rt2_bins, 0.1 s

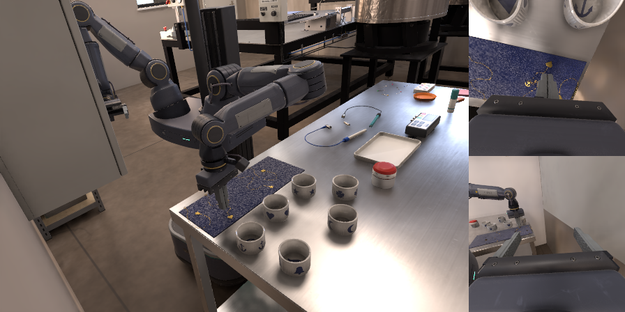R 387 -72 204, 47 88 -7, 88 -48 2, 110. L 392 426 35, 0 4 -100, 100 -2 0, 1. Camera 853 898 545, -65 -58 -49, -61 78 -11

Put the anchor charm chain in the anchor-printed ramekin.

0 128 128 128 128 128 128 0 133 130 128 128 128 128 249
